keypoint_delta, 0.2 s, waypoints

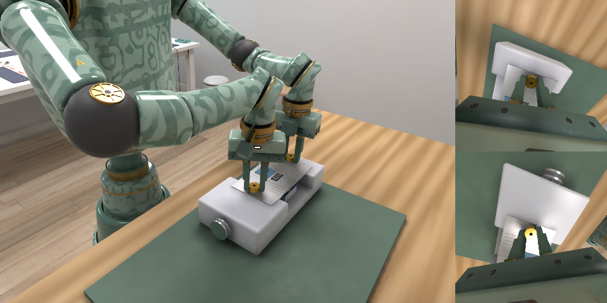R 60 410 556, 0 100 0, -99 0 11, 22. L 159 412 678, 0 100 0, 85 0 -52, 22. Base. Camera 513, 0 51 86, 100 0 0

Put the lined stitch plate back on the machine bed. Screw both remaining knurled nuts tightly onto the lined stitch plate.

R499500499485501487517501512 L501499501483501495522501504 B500500500
